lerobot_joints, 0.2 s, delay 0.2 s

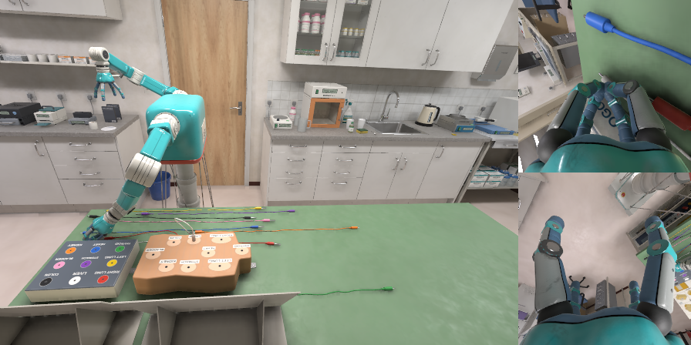R joints 104 45 -53 91 113 -115 -13, 398 -125 1336, -1 0 -100, 0 100 0, 126, tips 0 -73 123, 72 0 123, 0 72 123, -72 0 123. L joints -7 87 -51 118 155 46 -22, 321 531 874, 73 25 -64, -29 -74 -61, 0, tips 0 6 120, 3 0 121, 0 -6 122, -4 0 121. Torso joints 556. Base. Camera -271 1355 1625, -12 -88 -47, -99 11 5
{"right_j1.pos": 104.2, "right_j2.pos": 44.8, "right_j3.pos": -53.1, "right_j4.pos": 90.8, "right_j5.pos": 112.9, "right_j6.pos": -115.4, "right_j7.pos": -12.9, "right_grip.pos": 100, "right_thumb_x.pos": 0.0, "right_thumb_y.pos": -72.6, "right_thumb_z.pos": 123.2, "right_index_x.pos": 72.4, "right_index_y.pos": 0.0, "right_index_z.pos": 123.3, "right_middle_x.pos": 0.0, "right_middle_y.pos": 72.4, "right_middle_z.pos": 123.3, "right_ring_x.pos": -72.4, "right_ring_y.pos": 0.0, "right_ring_z.pos": 123.3, "left_j1.pos": -7.3, "left_j2.pos": 86.8, "left_j3.pos": -51.2, "left_j4.pos": 118.0, "left_j5.pos": 155.3, "left_j6.pos": 45.9, "left_j7.pos": -22.3, "left_grip.pos": 0, "left_thumb_x.pos": 0.0, "left_thumb_y.pos": 6.2, "left_thumb_z.pos": 120.3, "left_index_x.pos": 3.3, "left_index_y.pos": 0.0, "left_index_z.pos": 120.8, "left_middle_x.pos": 0.0, "left_middle_y.pos": -5.6, "left_middle_z.pos": 121.7, "left_ring_x.pos": -4.5, "left_ring_y.pos": 0.0, "left_ring_z.pos": 121.5, "t1.pos": 556.2, "forward.pos": 0.0, "left.pos": 0.0, "turn_left.pos": 0.0}

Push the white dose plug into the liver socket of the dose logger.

{"right_j1.pos": 104.2, "right_j2.pos": 44.7, "right_j3.pos": -53.2, "right_j4.pos": 90.6, "right_j5.pos": 112.8, "right_j6.pos": -115.4, "right_j7.pos": -13.0, "right_grip.pos": 100, "right_thumb_x.pos": 0.0, "right_thumb_y.pos": -72.5, "right_thumb_z.pos": 123.2, "right_index_x.pos": 72.3, "right_index_y.pos": 0.0, "right_index_z.pos": 123.3, "right_middle_x.pos": 0.0, "right_middle_y.pos": 72.3, "right_middle_z.pos": 123.3, "right_ring_x.pos": -72.3, "right_ring_y.pos": 0.0, "right_ring_z.pos": 123.3, "left_j1.pos": -7.2, "left_j2.pos": 86.7, "left_j3.pos": -51.2, "left_j4.pos": 117.7, "left_j5.pos": 155.3, "left_j6.pos": 45.6, "left_j7.pos": -22.3, "left_grip.pos": 0, "left_thumb_x.pos": 0.0, "left_thumb_y.pos": 6.7, "left_thumb_z.pos": 123.3, "left_index_x.pos": 3.3, "left_index_y.pos": 0.0, "left_index_z.pos": 123.8, "left_middle_x.pos": 0.0, "left_middle_y.pos": -3.1, "left_middle_z.pos": 123.7, "left_ring_x.pos": -3.0, "left_ring_y.pos": 0.0, "left_ring_z.pos": 123.5, "t1.pos": 556.1, "forward.pos": 0.0, "left.pos": 0.0, "turn_left.pos": 0.0}
